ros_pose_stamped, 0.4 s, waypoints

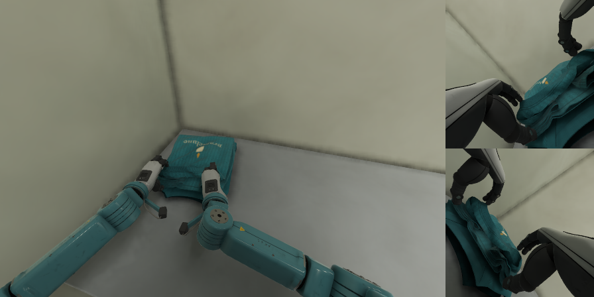R 574 30 89, 63 -9 -77, 78 16 61, 63, tips 15 8 124, 21 86 126, 4 86 125. L 608 207 90, 61 -5 -79, -79 6 -61, 63, tips 15 -8 125, 21 -86 126, 4 -86 125. Base. Head 0 38. Camera 160 0 560, 79 0 -61, 0 -100 0
right_pose: {position: {x: 0.5740, y: 0.0303, z: 0.0885}, orientation: {x: 0.623, y: 0.705, z: 0.183, w: 0.283}}
right_gripper: {position: 0.0626}
right_thumb: {thumb_x: 0.0148, thumb_y: 0.0085, thumb_z: 0.1244}
right_index: {index_x: 0.0209, index_y: 0.0862, index_z: 0.1257}
right_middle: {middle_x: 0.0041, middle_y: 0.0860, middle_z: 0.1251}
left_pose: {position: {x: 0.6077, y: 0.2074, z: 0.0896}, orientation: {x: -0.643, y: 0.695, z: -0.237, w: 0.218}}
left_gripper: {position: 0.0627}
left_thumb: {thumb_x: 0.0151, thumb_y: -0.0084, thumb_z: 0.1245}
left_index: {index_x: 0.0211, index_y: -0.0861, index_z: 0.1256}
left_middle: {middle_x: 0.0042, middle_y: -0.0861, middle_z: 0.1255}
base: {forward: 0.0000, left: 0.0000, turn_left: 0.000}
head: {pan: 0.000, tilt: 0.662}

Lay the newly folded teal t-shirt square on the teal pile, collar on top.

right_pose: {position: {x: 0.5778, y: 0.0300, z: 0.1032}, orientation: {x: 0.630, y: 0.721, z: 0.211, w: 0.199}}
right_gripper: {position: 0.0746}
right_thumb: {thumb_x: 0.0149, thumb_y: 0.0020, thumb_z: 0.1242}
right_index: {index_x: 0.0209, index_y: 0.0921, index_z: 0.1255}
right_middle: {middle_x: 0.0041, middle_y: 0.0915, middle_z: 0.1250}
left_pose: {position: {x: 0.6091, y: 0.2027, z: 0.1036}, orientation: {x: -0.674, y: 0.687, z: -0.196, w: 0.188}}
left_gripper: {position: 0.0749}
left_thumb: {thumb_x: 0.0152, thumb_y: -0.0020, thumb_z: 0.1244}
left_index: {index_x: 0.0211, index_y: -0.0920, index_z: 0.1254}
left_middle: {middle_x: 0.0042, middle_y: -0.0922, middle_z: 0.1253}
